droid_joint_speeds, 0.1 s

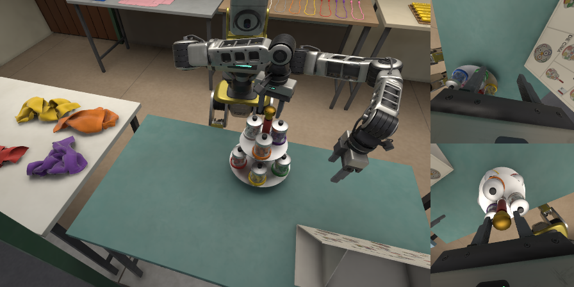R joints 118 -9 -82 67 -65 103 -81, 369 115 314, 0 0 -100, -31 -95 0, 48. L joints 117 58 -111 82 -67 91 -69, 480 337 202, -1 -17 -99, 100 -3 -1, 68. Torso joints 339. Base. Camera 967 53 832, -64 -13 -76, -18 98 -2

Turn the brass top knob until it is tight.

[0.02, 0.00, -0.05, 0.00, 0.04, -0.03, -2.08, 0.57, -0.01, 0.00, 0.00, 0.00, 0.00, -0.01, 0.00, 0.38, 0.004, 0.000, 0.000, 0.00]
